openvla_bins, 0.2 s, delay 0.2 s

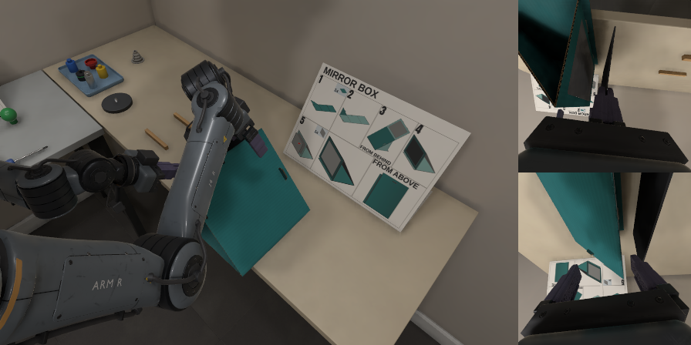R -29 -74 796, 37 46 81, -68 -45 57, 90. L -201 -5 797, 58 -1 81, -65 -61 46, 2. Base. Camera 776, 0 -65 -76

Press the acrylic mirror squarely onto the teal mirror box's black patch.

128 128 128 128 128 128 244 129 128 127 128 126 127 0 128 128 128
